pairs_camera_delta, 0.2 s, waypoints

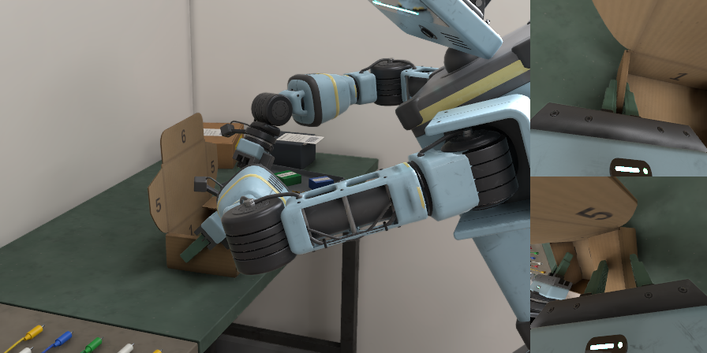R -64 46 1833, -38 92 -6, 23 16 96, 40. L -146 150 1653, -66 61 44, 34 -28 90, 8. Base. Camera 680, -1 -95 -30

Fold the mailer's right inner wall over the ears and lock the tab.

R: position x=-10 y=+13 z=+4 rotation rx=+7.1 ry=-0.8 rz=+3.8 grip=+6 | L: position x=-2 y=+8 z=+1 rotation rx=-0.8 ry=-0.6 rz=+1.5 grip=-8 | base forward=+0 left=+0 turn_left=+0.0
